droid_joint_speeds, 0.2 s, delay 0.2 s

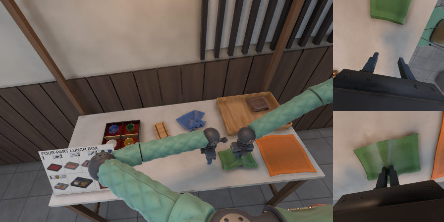R joints 92 23 -126 120 -108 59 -79, 546 -3 867, 0 0 -100, 0 -100 0, 8. L joints 66 55 -91 132 65 -84 -11, 522 188 927, 0 0 -100, -100 -1 0, 55. Torso joints 798. Base. Camera 46 353 1878, 67 4 -74, -6 -99 -10

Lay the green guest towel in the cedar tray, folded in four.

[0.12, 0.05, 0.07, 0.05, 0.15, 0.06, -0.07, 0.96, -0.02, -0.01, -0.01, -0.02, -0.03, 0.02, 0.00, 0.50, 0.018, 0.000, 0.000, 0.00]
